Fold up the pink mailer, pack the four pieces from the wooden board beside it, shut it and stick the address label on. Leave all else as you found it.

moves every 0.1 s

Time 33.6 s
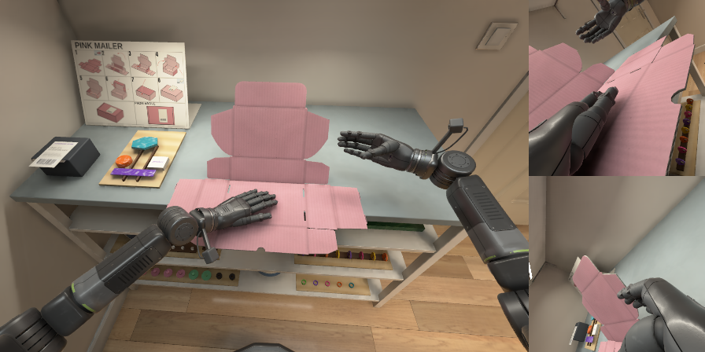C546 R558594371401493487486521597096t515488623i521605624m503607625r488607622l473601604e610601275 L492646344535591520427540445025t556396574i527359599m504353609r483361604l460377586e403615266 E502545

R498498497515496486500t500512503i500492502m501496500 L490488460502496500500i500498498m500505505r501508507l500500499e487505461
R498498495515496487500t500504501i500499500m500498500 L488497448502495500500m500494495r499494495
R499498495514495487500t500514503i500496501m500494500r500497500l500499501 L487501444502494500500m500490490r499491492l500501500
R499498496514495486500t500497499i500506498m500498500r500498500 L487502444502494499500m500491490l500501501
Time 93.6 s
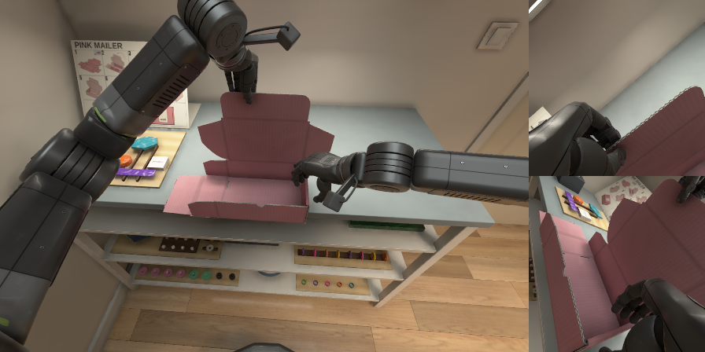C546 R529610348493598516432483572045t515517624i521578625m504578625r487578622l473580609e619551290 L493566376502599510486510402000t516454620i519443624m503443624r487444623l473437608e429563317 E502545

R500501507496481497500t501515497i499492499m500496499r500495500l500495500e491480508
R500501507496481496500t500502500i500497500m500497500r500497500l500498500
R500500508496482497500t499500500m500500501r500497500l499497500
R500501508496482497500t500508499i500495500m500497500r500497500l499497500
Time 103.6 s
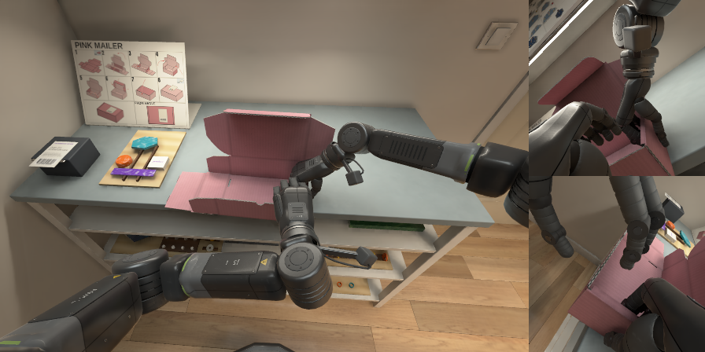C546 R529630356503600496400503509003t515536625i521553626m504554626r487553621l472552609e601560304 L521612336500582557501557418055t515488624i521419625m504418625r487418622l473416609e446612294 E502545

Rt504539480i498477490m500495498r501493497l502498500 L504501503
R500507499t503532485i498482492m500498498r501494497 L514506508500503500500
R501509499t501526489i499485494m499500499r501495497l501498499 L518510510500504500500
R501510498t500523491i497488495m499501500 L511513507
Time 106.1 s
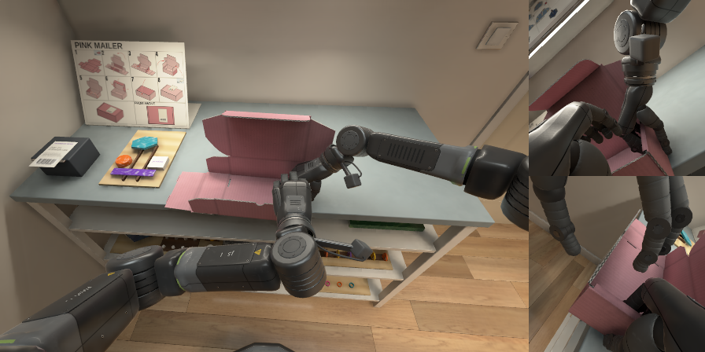C546 R529631356503600496400503509005t515534625i522553626m504555625r488554621l473552609e601561304 L518610339503584553497554416061t515492624i521419626m504414625r487414622l473412609e441611295 E502545

Rt502515495i499493498m500498499l499500500 L446494514488501501500t500500501i500495499m500499500r500499500l500500501e453492499
L446495514488501501500t500505500i500492500m500494500r500494500l500495499e453490497
L446495514488501501500t500501500i500498500m500499500r500499500l500498500e453487495
L447496514488501501500t500507500i500493500m500494500r500494500l500494498e455486494
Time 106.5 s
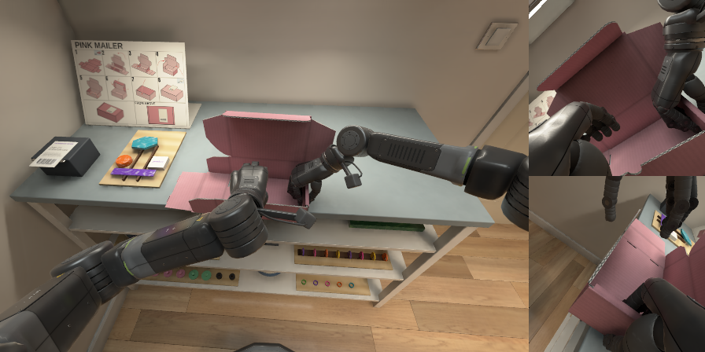C546 R529632356503600496400503509005t515534625i522553626m504554625r488554621l472553609e601561304 L496609344503592538495538408071t515496624i521410626m504410625r487410622l473409608e422607294 E502545

L447496515488501501500t500502500i500498500m500498500r500498500l500498499e456483492
L448497517488501501500t500507500i500493500m500493500r500493500l500494498
L448497520488501501500t500502500i500498500m500497500r500498500l500498499
Rl501499500 L451500523488501501500t500507500i500494500m500493500r500493500l500495498
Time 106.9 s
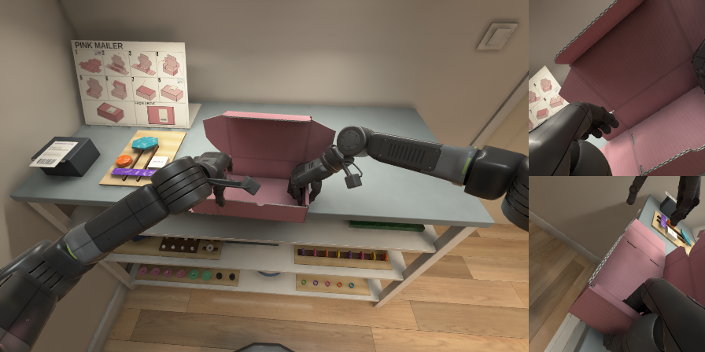C546 R529632356503600496400503509005t515534625i522553626m504554625r488554621l472553609e602561304 L475608351502598522493522403083t515502624i521404626m504404625r487404622l473404606e405600290 E502545

L454502527489501501500t500503500i500498500m500498500r500498500l500498499
L458505532490501501500t500506500i500494500m500494500r500493499l499493497
L461507536490501501500t500502500i500498500m500497500r500497499l499496498
L463509539491501501500t500506499i500494499m500493500r500493500l499493496
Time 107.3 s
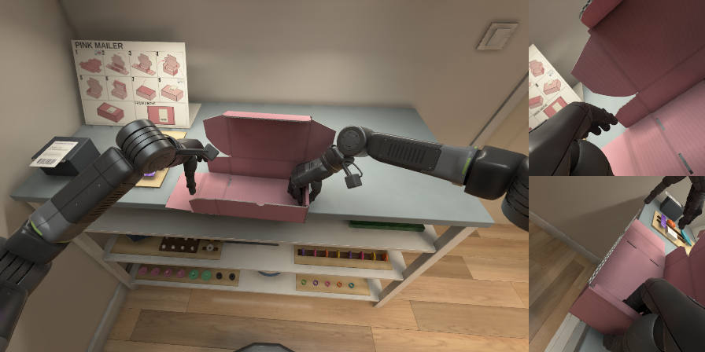C546 R529632356503600496400503509005t515534625i522553626m504554625r488554621l472552610e602561304 L457610363501600506492506401094t515508624i521398625m504399625r487398621l472400605e398593289 E502545

L466513539492501501500r500495500
L474523532494500501500m500496500
L484533521496500500500
L493539510
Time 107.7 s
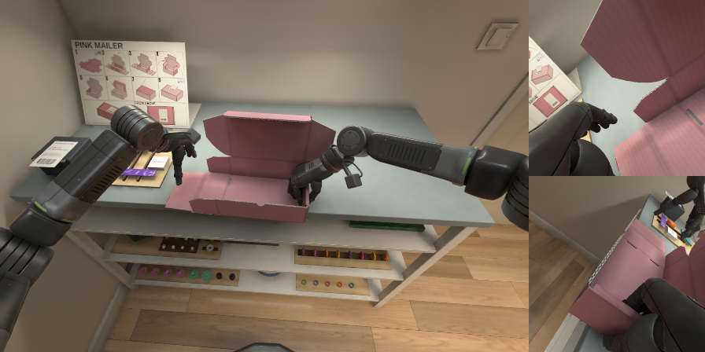C546 R529632356503600496400503509005t515533625i522553626m504554625r488554621l473552610e602561304 L445619376501600496491496401096t515512623i521396625m504394626r487393621l473398604e399592291 E502545

L499536503
L501527499
L500518497
L500508494e496501495
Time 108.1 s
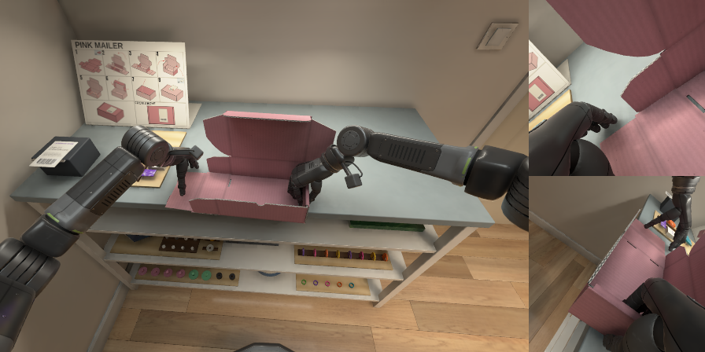C546 R529632356503600496400503509005t515533625i522553626m504554625r488554621l473552610e602561304 L445631376501600496491496401096t515512623i521396625m504394626r487393621l473398604e400596289 E502545

L499503491500499501500e493499495
L499500489
L499500488500498500500
Rt501515495m500499500r500498499 L498500488
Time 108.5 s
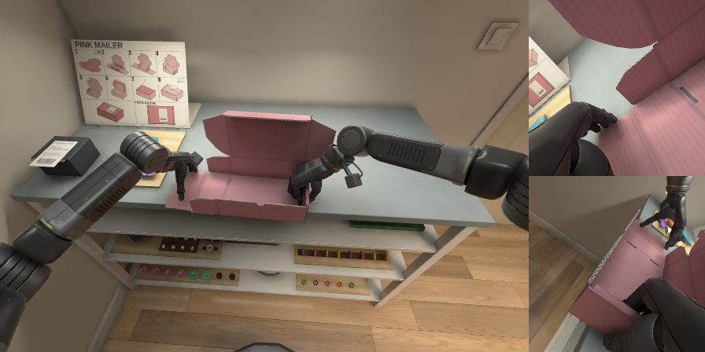C546 R529631356503600496400503509005t515533625i522553626m504554625r488554621l473552610e602561304 L444632373500600496492496400096t515512623i521396625m504393625r487393621l473398604e397596286 E502545

L497500488i500498499
L498500488499499500500
L498500489m500502500
L499500492499499500500
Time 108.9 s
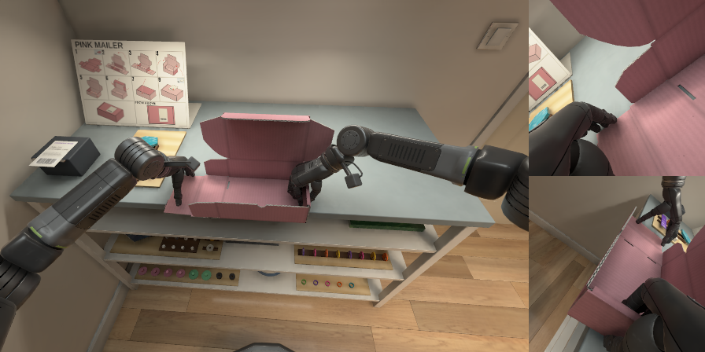C546 R529631356503600496400503509005t514533625i522552626m504554625r487554621l472553610e602561304 L443632368500600496494496400096t515512623i521396625m504392625r487393621l473398604e395596283 E502545

Li500497499m500503500
Li500496499
Lm500504501
Li500499500
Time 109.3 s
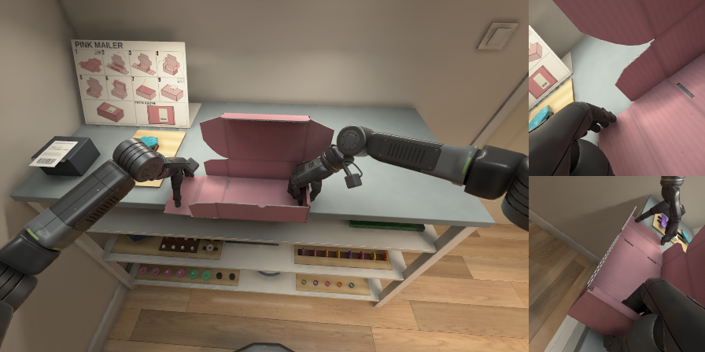C546 R529631356503600496400503509005t514533625i522552626m504554625r487554621l472553610e602561304 L443632367501600496494496400096t515512623i521393624m504392625r487393621l473398604e394596283 E502545

R502506498t501509498i499497499m501500500r500499500 L501493500500500500500t500498501i500503501m501507501r500502500l499499500
R502505498t500501500i500499500m501500500r500499500l500499500 L500477501m501508501
R502504497499500500500t500499500i500501500m500501500r500501500l500501500 L500463499501500499500t500496501i500504501m500502500r500505500l500501501
R502502496498500500500t500499499i500502500m499502500r500502500l500502500 L500457494t500491502i500504501m500501500r500503500
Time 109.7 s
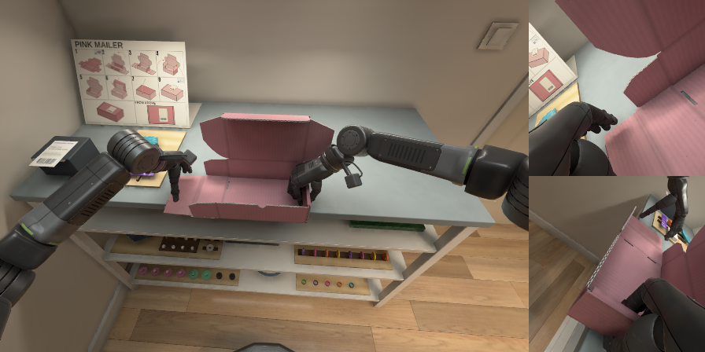C546 R529631356503600496400503509007t514531625i522552626m505554625r487554622l472553610e602561304 L443624367501600497494497400095t515509624i521399626m505399625r487396622l472398603e393594284 E502545

R502501495t500501499i500501500m499501500r500501500l500501500 L502461489500501500500t500497501i500498500m499501500l501500500
R501500495498500500500t501500500i500501500m500501500r500501500l500501500 L505466486500503500500t500498500i500499499m500504500r500503500l500502501
R500491495498500500500t501496500i500507500m500505500r500506500l500506500 L510475484501506500500t500498499m500505500r500505500l500503502
R500472493t501492499i500512498m500509500r500509500l500510500e504483499 L515484482501509500500i500503499m500504500r500505500
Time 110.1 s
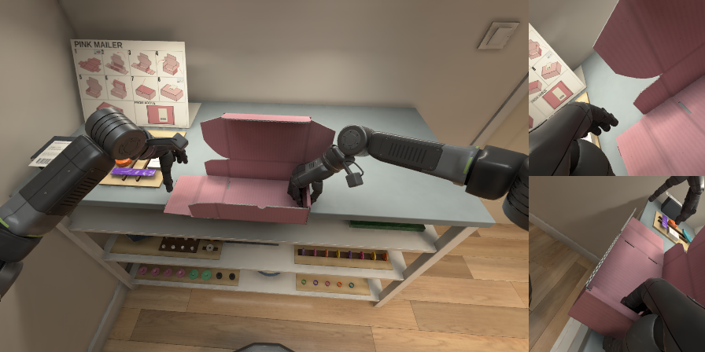C546 R529631354503600493400503509011t515530625i522555626m504557625r487556621l472556610e602561303 L445610362501600498490498401088t515504625i521401626m504401625r487401621l473401605e391589284 E502545

R499454493t500497499i500510499m500505500r500506500l500505499e508474497 L519492482501512500500t500497500i500503500m500505500r500505500l500503502
R499448493t500495500i500510500m500507501r500508500l500507499e508473496 L521497481501514500500t500497500i500504500l499502501
R494457493500499500500t500498500i499505500m500505500l500508500e502479499 L523502480501514500500t500495500i500505500m500505500r500505500l499503501
R484471494501499501500t500496500i499506500m500508500r500507500l500510500 L525502480501515500500
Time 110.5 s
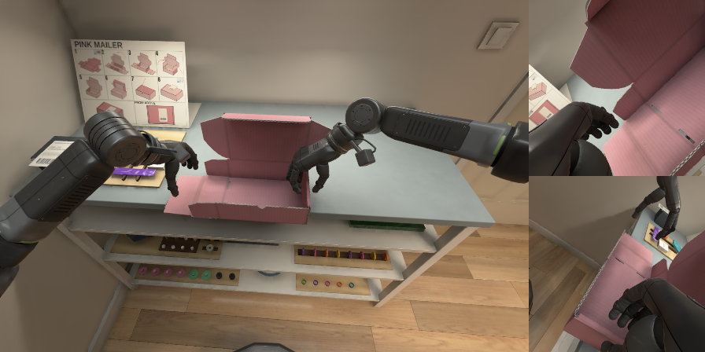C546 R528612352503600493400503509028t515524624i521567625m504566625r487567621l473566609e605551302 L453609355501600499472500404078t515499625i521406626m504407625r487406621l472405607e390590284 E502545

R473486495501499501500i500503500m500505500l500507500 L525503480501515500500t500496500i500504500m500505500r500505500l500502501
R467494495501499501500t500496500i500505500m500506500r500506500l500507500 L524503481501515500500t500496500i500502500m500501500l500503501
R467498496502499502500t500496500i500504500m500504500r500505500l500505500 L520502484501512500500t501483500i500509501m500505500
R472505497502499502500t500496500i500505500m500505500r500505500l500505500e483501510 L511500491t500499500i501500500m500501500
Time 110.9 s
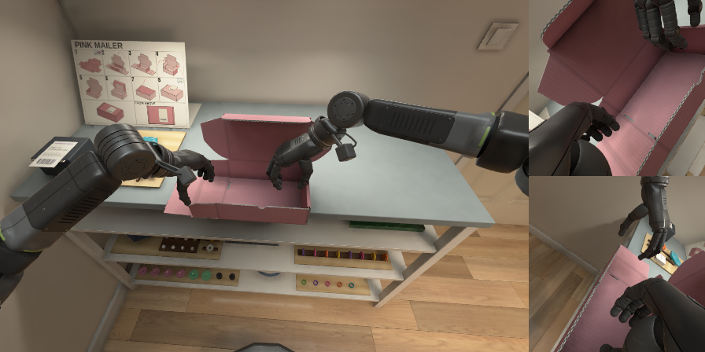C546 R517609350502600495400502507036t515521624i521572625m504572625r487572622l473575609e599549306 L461610348500600501455501411070t515495624i521410626m504410625r487411621l472409608e391591283 E502545

R480513499502499501500t500497500i500504500m500504500r500504500l500504500 L504499496i500500499
R489522502t500496500i500505500m500505500r500505500l500505500 Li500498499l501501501
R496529504t500496500i500504500m500504500l500504500
R500531505t500495500i500505500m500505500r500505500l500505500
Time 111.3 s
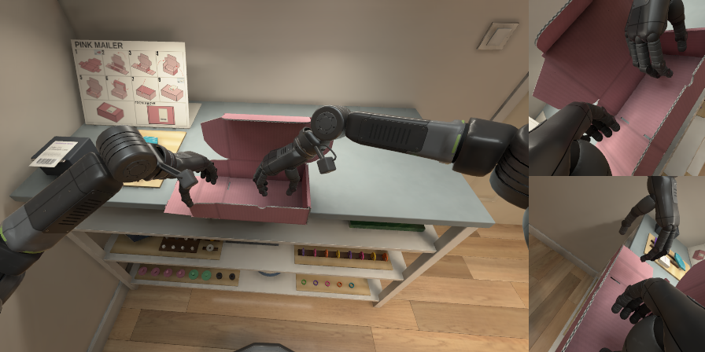C546 R510617351500600496400501506048t515515624i521578625m504579625r487579622l473581609e594553308 L463610347500600501452501412068t515494624i521412625m504412625r487411621l473410609e392592283 E502545

R502529505 Ll500499500
R501527505t500495500i500505500m500505500r500505500l500504500e493515502
R501523505e493513502
R501521505t501494500i500505500m500505500r501505500l500502500e493513502 L500499499500501500500
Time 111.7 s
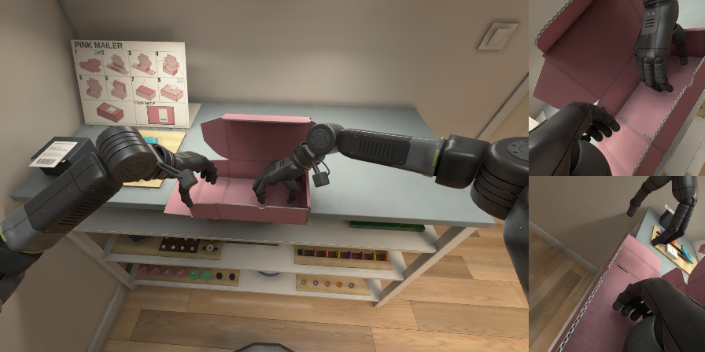C546 R510629354500600496400501506058t514510624i521584625m504584625r487584622l473587609e592560309 L463611347500600501452501412068t515495624i521412625m504412625r487411621l473410609e391592283 E502545

R501519504l500501500e494513501
R501516502l500502500e496511500
R502516500t500499500m500504501r500501500l500502500e497509500
R503516499m500505501e498508500
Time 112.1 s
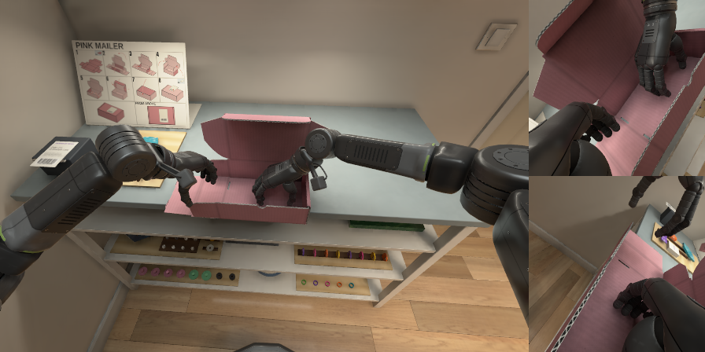C546 R509632356499600497400500506064t516506624i521586625m504583624r488588622l473589609e590563311 L463610347500600501452501412068t515495624i521412625m504412625r487411621l473410609e391592284 E502545

Rm499506502e499507499
Rt499501501i499502501m499507502
hold
Ri499503500m499508502
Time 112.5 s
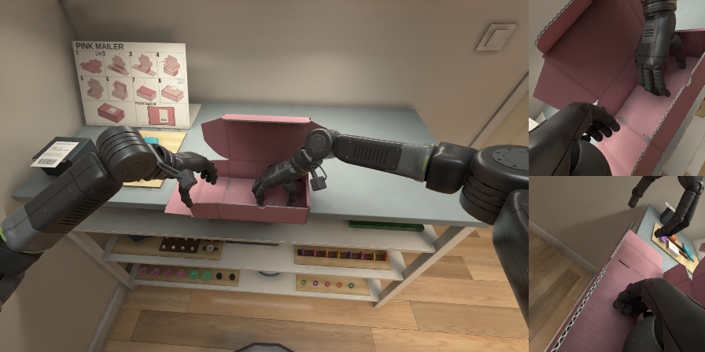C546 R509632356499600497400500506064t516506624i521586625m504584624r488588622l473589609e590563311 L463611347500600501452501412068t515495624i521412625m504412625r487411621l473410609e391592284 E502545

Ri499503500m499508502
R503517499t498500500m500509502 L501500503
L502500504
Ri500503500m500510502
Rm499511502
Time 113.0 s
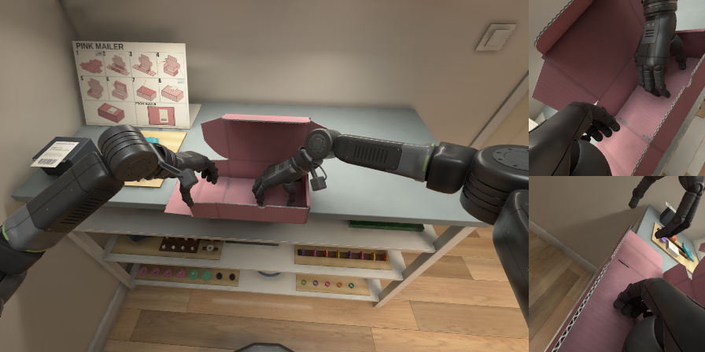C546 R510632356499600498400500507064t516507624i521587626m504585625r488588622l473589609e590563311 L463611348500600501452501412068t515495624i521412625m504412625r487411621l473410609e392592285 E502545

hold
Rm499512502
L500502502
Rm499513502 L500519504500498500500
L500540507500495500500
Rt497499500m499514502 L500541518500491500500
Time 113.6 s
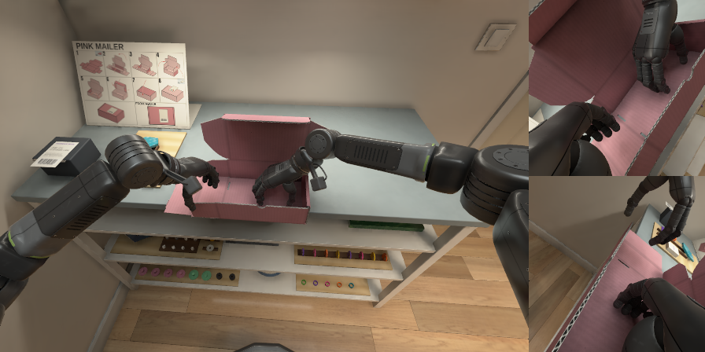C546 R510632356499600498400500507064t516507624i521587626m504585625r488588622l473589609e590563311 L463618349500600501454501411068t515495624i521412625m504411625r487411621l473410609e392595283 E502545

L501527531500486500500
Rm499515502 L509511536500482500500
L518504533500481500500
Ri500502499m499516502 L527501523500482500500
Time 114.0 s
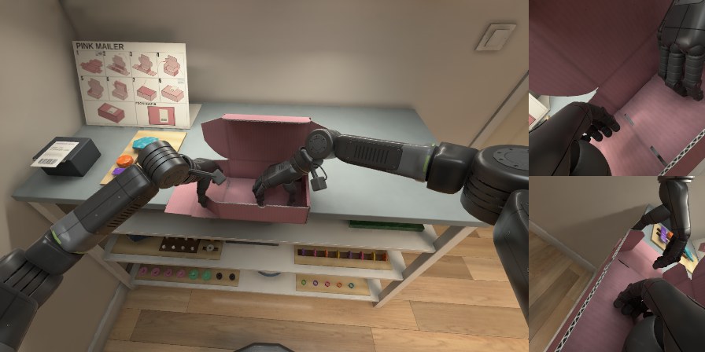C546 R510632356499600498400500507065t516507624i521588626m504585625r488588622l473589609e590563311 L465625359500600501472501404070t514497624i521412625m504411625r487411621l473410609e403600289 E502545

L533500512500484500500t502498500
Ri500500499m499517503 L535500500500489500500t502498500
Ri500498500m499517502 L533499493501494500500t502498500
Rt496499501i500498501 L530500488e518504507
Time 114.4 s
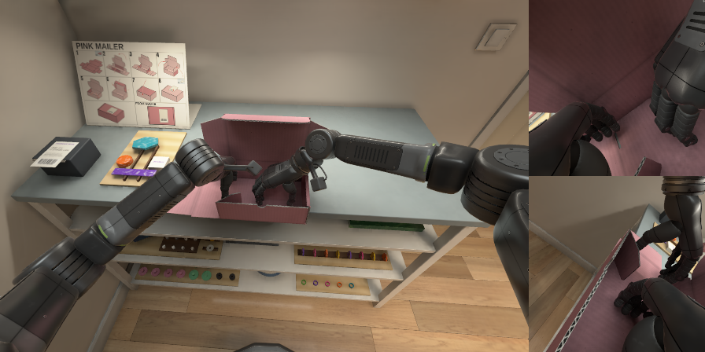C546 R509632356499600498400499507065t516507624i521589625m504585625r488588622l473589609e590563311 L479625362501600501492501400067t514494624i521412625m504411625r487411621l473410609e415604295 E502545

Rm499518502 L525500486t503500500
L516500490
Rt497496500m499512502 L505500497
Rt499505500i500496500m500501501 L486501508t502504500
